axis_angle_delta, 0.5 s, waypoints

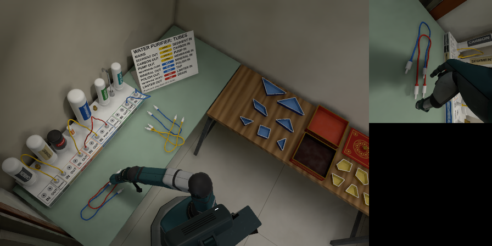R 436 256 66, 29 -29 -91, 35 92 -18, 50, tips 15 2 124, 15 91 126, 6 44 74. Base. Camera -12 351 1580, 32 -33 -89, -56 -82 11

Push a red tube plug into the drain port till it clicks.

position: 1.1 -1.8 -3.9; rotation: -0.76 -0.59 0.27 1.8; gripper: 5.0; thumb: 0.0 0.0 0.0; index: 0.0 0.0 0.0; middle: 0.0 0.0 0.0
base: 0.0 0.0 0.0
